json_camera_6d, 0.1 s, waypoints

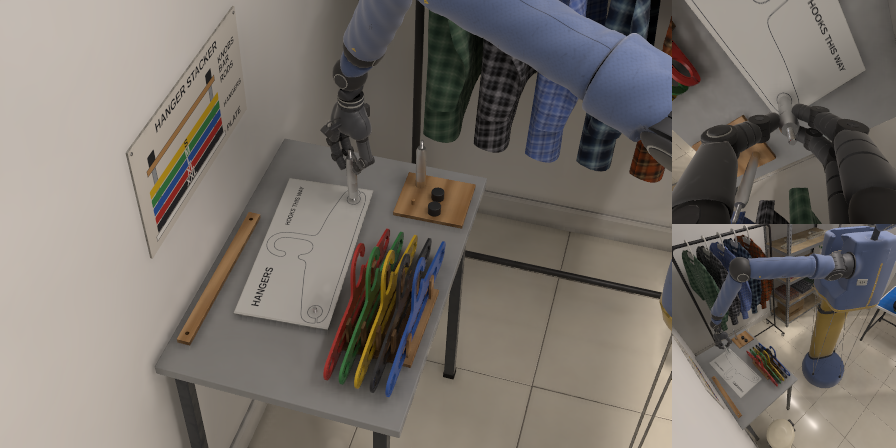R 39 -142 2404, 3 70 71, -61 -55 57, 11, tips 0 -15 176, 15 19 178, -15 17 177. Base. Camera 2504, -3 -71 -71
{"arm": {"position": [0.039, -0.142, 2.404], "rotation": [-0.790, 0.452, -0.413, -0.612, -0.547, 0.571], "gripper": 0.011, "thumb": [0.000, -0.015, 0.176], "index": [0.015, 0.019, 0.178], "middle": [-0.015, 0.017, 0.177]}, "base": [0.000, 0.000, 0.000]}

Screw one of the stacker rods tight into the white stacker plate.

{"arm": {"position": [0.039, -0.141, 2.405], "rotation": [-0.790, 0.452, -0.413, -0.612, -0.547, 0.571], "gripper": 0.000, "thumb": [0.000, 0.010, 0.163], "index": [0.015, -0.004, 0.168], "middle": [-0.015, -0.003, 0.169]}, "base": [0.000, 0.001, 0.001]}
